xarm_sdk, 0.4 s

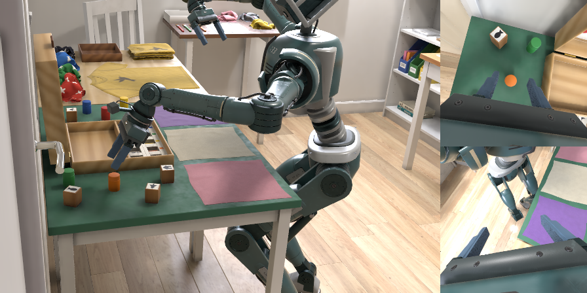R 389 -245 1009, -60 29 -74, 42 91 1, 110. L 465 575 853, 44 25 -86, 50 -87 0, 60. Base. Camera -80 1869 1525, 18 -90 -41, -97 -22 6
right.set_servo_cartesian([389.3, -245.1, 1009.1, 179.4, -41.9, 155.3])
right.set_gripper_position(850)
left.set_servo_cartesian([464.6, 574.6, 852.5, 179.8, -30.4, 29.9])
left.set_gripper_position(464)
base.move(0.0, 0.0, 0.0)

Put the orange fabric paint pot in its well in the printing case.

left.set_servo_cartesian([466.4, 576.1, 831.0, 179.8, -29.9, 29.8])
left.set_gripper_position(440)
